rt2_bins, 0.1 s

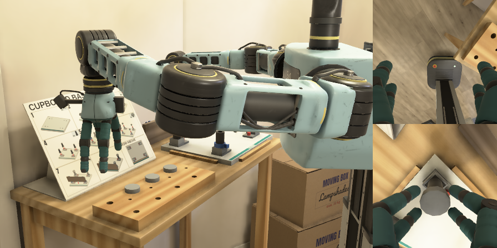R 422 -617 88, 0 0 -100, 25 -97 0, 38, tips 18 -27 131, 19 27 131, -19 27 131, -19 -28 131. L 513 122 208, 0 0 -100, 0 -100 0, 112, tips 19 66 131, 19 -66 131, -19 -66 131, -19 66 131. Base. Camera 287 961 512, 6 -96 -27, -100 -6 0

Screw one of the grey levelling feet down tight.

0 128 128 128 128 128 128 169 128 128 128 128 128 128 128 128 128 128 128 128 128 128 128 128 128 128 0 128 128 128 128 128 128 128 128 128 128 128 128 128 128 128
